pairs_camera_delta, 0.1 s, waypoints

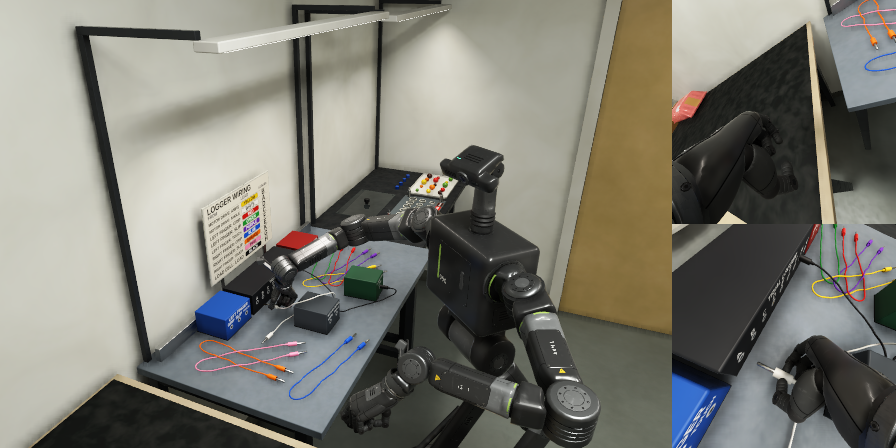R -225 311 1921, -41 89 23, 39 -6 92, 2, tips 19 34 106, 18 57 108, 6 45 63, -10 43 56, -22 42 51. L 69 472 1221, 0 91 42, 100 -1 1, 17, tips 17 -25 106, 17 -69 108, 6 -44 74, -10 -40 66, -22 -39 59. Base. Camera 1947, -1 -90 -43

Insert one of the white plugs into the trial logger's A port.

R: position x=-18 y=-3 z=+5 grip=-2 thumb thumb_x=+1 thumb_y=+11 thumb_z=-5 index index_x=+2 index_y=-10 index_z=-6 middle middle_x=+0 middle_y=+0 middle_z=+0 ring ring_x=+0 ring_y=+0 ring_z=+0 little little_x=+0 little_y=+0 little_z=+0 | L: position x=+0 y=+1 z=-1 rotation rx=+0.2 ry=+0.1 rz=+0.2 grip=-1 thumb thumb_x=+0 thumb_y=+0 thumb_z=+0 index index_x=+0 index_y=+0 index_z=+0 middle middle_x=+0 middle_y=+0 middle_z=+1 ring ring_x=+0 ring_y=+0 ring_z=+0 little little_x=+0 little_y=+0 little_z=+0 | base forward=+1 left=+0 turn_left=+0.0
